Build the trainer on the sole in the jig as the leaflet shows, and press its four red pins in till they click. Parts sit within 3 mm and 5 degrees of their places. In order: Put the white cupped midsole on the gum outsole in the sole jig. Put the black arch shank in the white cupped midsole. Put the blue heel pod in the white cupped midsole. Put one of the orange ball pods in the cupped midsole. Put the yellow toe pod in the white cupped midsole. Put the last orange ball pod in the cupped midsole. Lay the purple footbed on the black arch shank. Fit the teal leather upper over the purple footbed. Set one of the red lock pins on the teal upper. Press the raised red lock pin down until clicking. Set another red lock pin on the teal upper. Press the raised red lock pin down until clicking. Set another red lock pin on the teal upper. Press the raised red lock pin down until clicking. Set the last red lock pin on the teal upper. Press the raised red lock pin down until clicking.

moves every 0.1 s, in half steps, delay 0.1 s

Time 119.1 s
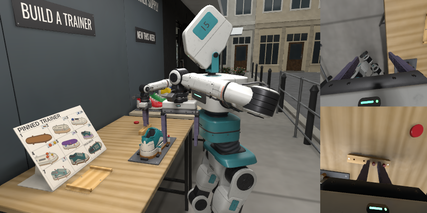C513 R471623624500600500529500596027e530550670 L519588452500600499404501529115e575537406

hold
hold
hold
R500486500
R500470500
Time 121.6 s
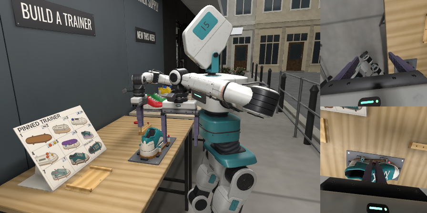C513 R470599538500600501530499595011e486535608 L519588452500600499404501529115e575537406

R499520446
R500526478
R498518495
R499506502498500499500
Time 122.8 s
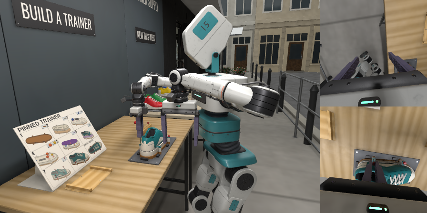C513 R471610528500600500529500596011e485540601 L519588452500600499404501529115e575537406

R498510499
hold
R500500500
hold
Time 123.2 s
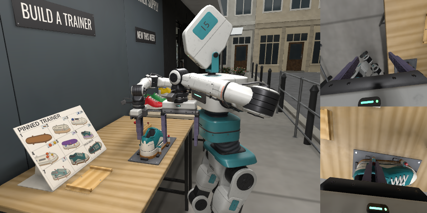C513 R471612528500600500529500596011e485540601 L519588452500600499404501529115e575537406

hold
R500508500
R500518500
R500520500
R500518500500500500510
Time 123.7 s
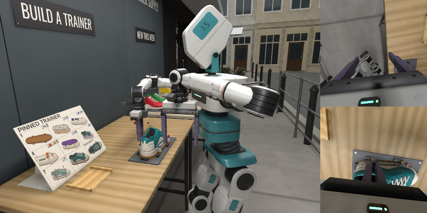C513 R471614528500600500529500596011e485542601 L519588452500600499404500529115e575537406

R500516500501500498509
hold
hold
hold
hold
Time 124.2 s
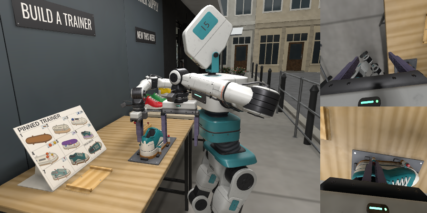C513 R471615528500600501529499596011e485542601 L519588452500600499404500529115e575537406

hold
hold
R500498500
R499492502
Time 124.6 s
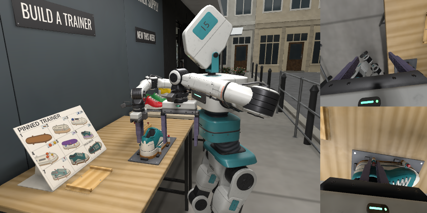C513 R471616528500600500529499596020e485543601 L519588452500600499404501529115e575537406

R497484501
R496482500497500501500
R496486500
hold
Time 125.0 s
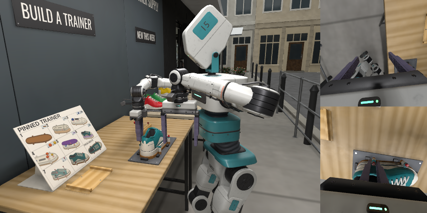C513 R470613528500600499529501596020e485541602 L519588452500600499404501529115e575537406

R500498500
R500500500500500500480
hold
hold
R502500501
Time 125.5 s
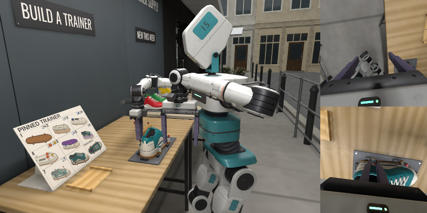C513 R470612528500600499529501596020e485541602 L519588452500600499404501529115e575537406

hold
R500500500
R500502500
R500510500
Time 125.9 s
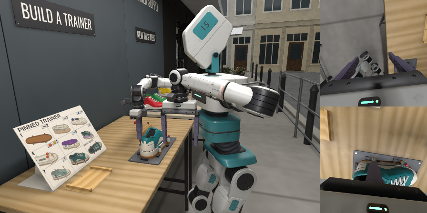C513 R470612528500600499529501596000e485541602 L519588452500600499404501529115e575537406

R500518500
R500524500
R500532500
R499540502
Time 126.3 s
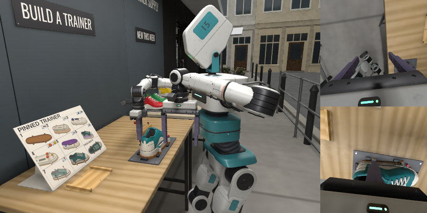C513 R470614528499600499529502596000e485542602 L520588452500600499404500529115e575537406

R501548503
R500542500
R500536500
R500536500
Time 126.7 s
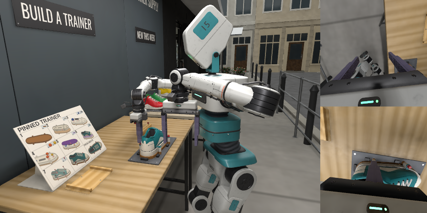C513 R470617528499600499529501596000e485544602 L520588452500600499404500529115e575537406

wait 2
R500514500
R500488500501500498500
R500448500
R501414507
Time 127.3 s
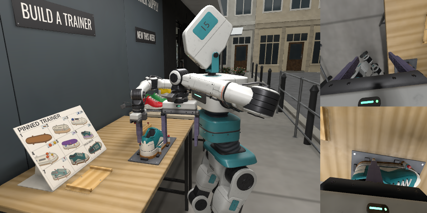C513 R470615528501600500529500596000e485542602 L519589452501600499404501529115e575537405

R503432546
R501466585500500500529
R501490605e518492597
R505498606e525496596
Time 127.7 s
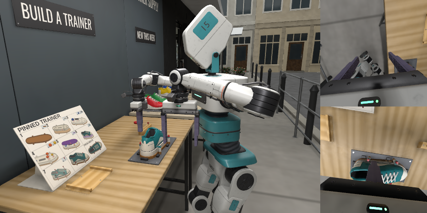C513 R470603538500600499529501596000e486537612 L519588452500600500404500529115e575537405

R505504605
R504506604
R503508606
R503508606
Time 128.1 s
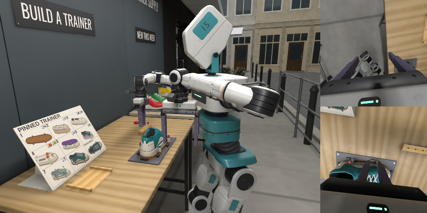C513 R471604564500600499529501596029e496539639 L519588452500600500404500529115e575537406

R505508605
R505510605e561510576
R504510604
R504510604
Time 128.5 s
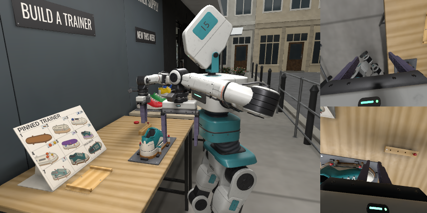C513 R472606588500600499529501596029e510542657 L519588452500600500404500529115e575537406

R504512604
R504512604
R504514604
R504518604
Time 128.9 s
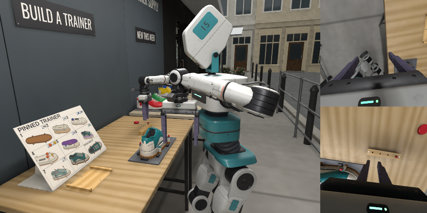C513 R473608611500600499529501596029e526547668 L519588452500600500404500529115e575537406

R504522599
R502526588
R502530556
R501532525
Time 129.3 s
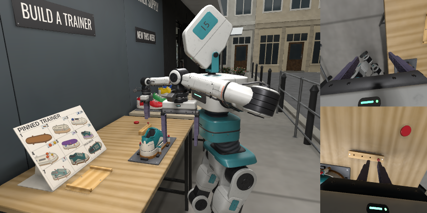C513 R474613632500600499530501596029e538550673 L519588452500600500404500529115e575537406

R499520506
hold
hold
hold
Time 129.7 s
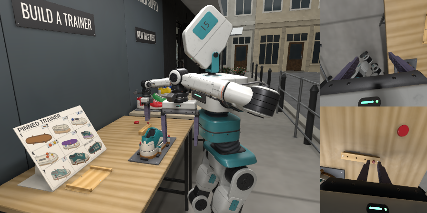C513 R474617633500600499529501596029e538550673 L519588452500600499404501529115e575537406

R501514498502502501500
R503528499
R503532499
R500526500
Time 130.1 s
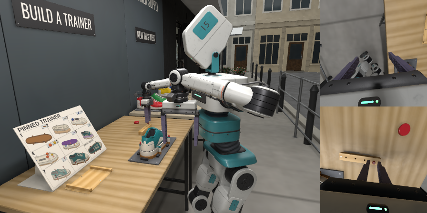C513 R474621633500600500530500595029e538550673 L519588452500600499404501529115e575537406

R500514500
R500504500
hold
R500500500502500501471
hold
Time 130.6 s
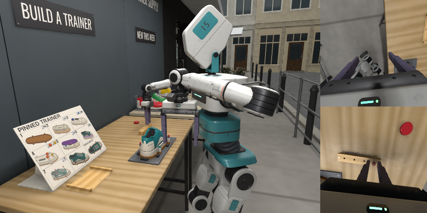C513 R474623633500600500530500595029e538550673 L519588452500600499404501529115e575537406

hold
hold
hold
hold
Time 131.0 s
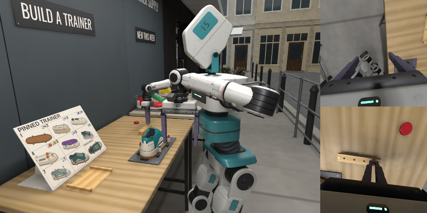C513 R474623633499600501530499595011e538550673 L519588452500600499404501529115e575537406

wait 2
R500484500
R500466500
R500456500
R501450498
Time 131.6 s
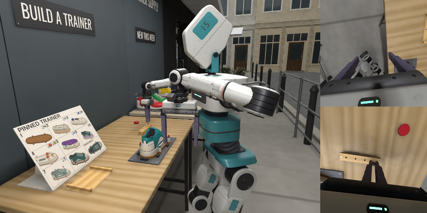C513 R474617633499600501530500595011e538550673 L519588452500600499404501529115e575537406

R503432490
R505420476
R511432445
R516452417e456478481
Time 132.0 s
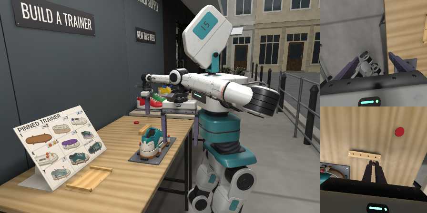C513 R476602627499600501530500595011e534548672 L519588452500600499404501529115e575537406

R518466402499500497500e448474475
R520476399
R520478399
R520478399
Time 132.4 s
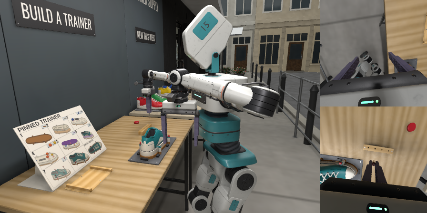C513 R480595604500600501530499595011e521542665 L519588452500600499404501529115e575537406

R520480399
R520480399e438468444
R520478399e441466438
R521478397e444464431
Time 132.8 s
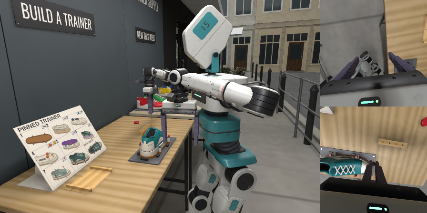C513 R484590582500600501530499595011e507535652 L519588452500600499404501529115e575536406

R521480397
R520478399
R520478399
R520478399497498501500
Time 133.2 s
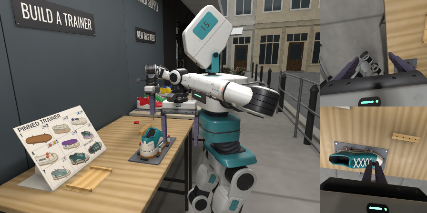C513 R489586559500600501530499595011e495528632 L519588452500600499404501529115e575537406

R520478399e474470410
R520480399e482470407
R520482399e488476405
R521490401e491484407
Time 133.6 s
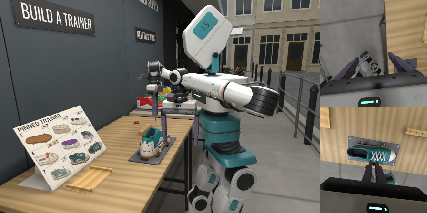C513 R493581536500600501530499595011e491522610 L519588452500600499404501529115e575537406

R517524413e492502419
R514560429e491522436
R508582455e489534464
R501588479
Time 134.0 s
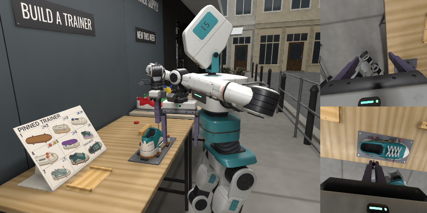C513 R497592520500600501530499595011e489525594 L519588452500600499404501529115e575537406

R501572494
R501548498498500499500
R500524500
R499508502
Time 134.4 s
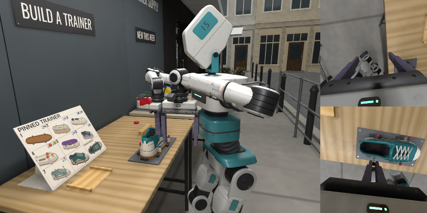C513 R497603519500600500530500595011e487531594 L519588452500600499404501529115e575537406

hold
hold
R502514501
R502528501
R500530500
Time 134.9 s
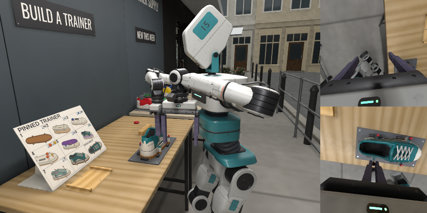C513 R497606519500600500530500595011e487533594 L519588452500600499404501529115e575537406

R500524500
R502520501
R500516500
R500510500
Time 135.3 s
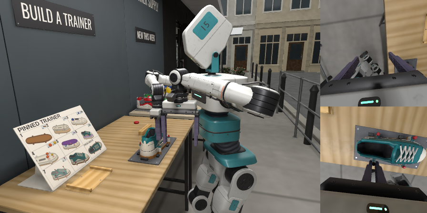C513 R497611519500600500530500595011e486535593 L519588452500600499404501529115e575537406

hold
hold
hold
R499508502
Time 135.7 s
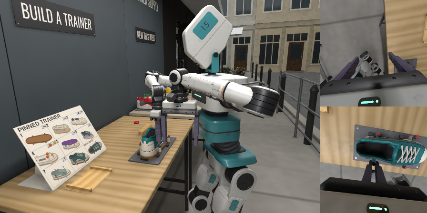C513 R497612519500600500530500595011e486535593 L519588452500600499404501529115e575537406

R499518502
R500520500
R501516498500500500510
R500514500500500500509
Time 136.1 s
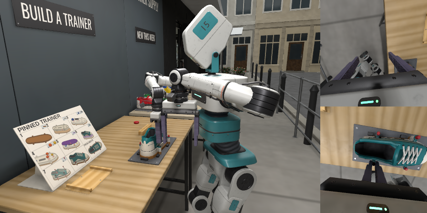C513 R497615519500600500530500595011e486537593 L519588452500600499404500529115e575537406

hold
hold
hold
hold
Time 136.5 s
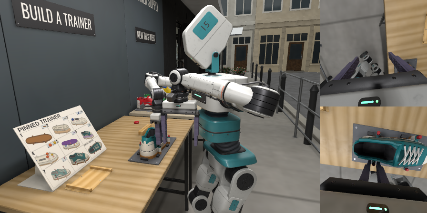C513 R497616519500600500530500595021e486537593 L519588452500600499404501529115e575537406

R500498500
R501490498
R503484499
R503484499
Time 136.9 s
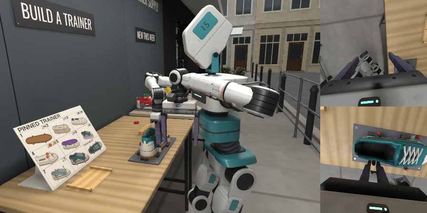C513 R497614519500600500530500595020e486537593 L519588452500600499404501529115e575537406

R503486499
hold
R500498500
R500500500500500500480
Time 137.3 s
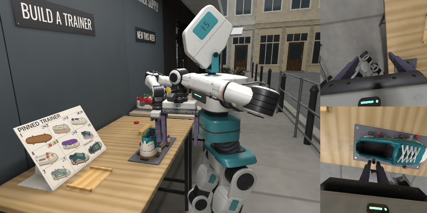C513 R497612519500600500530500595020e486536593 L519588452500600499404501529115e575537406

hold
hold
hold
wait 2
R500502500
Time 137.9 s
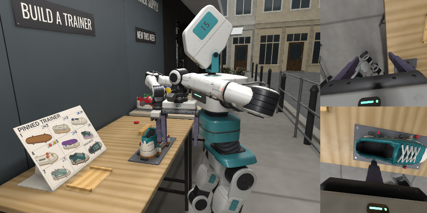C513 R497612519500600500530500595000e486536593 L519588452500600499404501529115e575537406

R500510500
R500518500
R500522500
R502530501
